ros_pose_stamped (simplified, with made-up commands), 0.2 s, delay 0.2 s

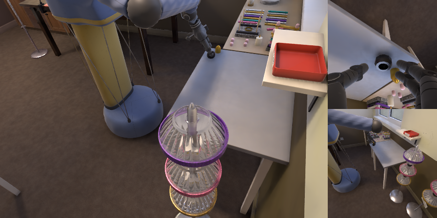R 662 136 797, 36 26 -90, -58 81 0, 66, tips 0 -45 176, 15 43 178, -15 43 178. Base. Camera 1082 -972 1500, -42 56 -71, 85 51 -10
pose: {position: {x: 0.6624, y: 0.1363, z: 0.7966}, orientation: {x: -0.299, y: 0.927, z: 0.068, w: 0.216}}
gripper: {position: 0.0660}
thumb: {thumb_x: 0.0000, thumb_y: -0.0454, thumb_z: 0.1765}
index: {index_x: 0.0152, index_y: 0.0431, index_z: 0.1780}
middle: {middle_x: -0.0152, middle_y: 0.0431, middle_z: 0.1782}
base: {forward: 0.0000, left: 0.0000, turn_left: 0.000}

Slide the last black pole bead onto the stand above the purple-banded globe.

pose: {position: {x: 0.6694, y: 0.1414, z: 0.7703}, orientation: {x: -0.299, y: 0.927, z: 0.068, w: 0.216}}
gripper: {position: 0.0661}
thumb: {thumb_x: 0.0000, thumb_y: -0.0446, thumb_z: 0.1764}
index: {index_x: 0.0152, index_y: 0.0435, index_z: 0.1780}
middle: {middle_x: -0.0152, middle_y: 0.0432, middle_z: 0.1782}
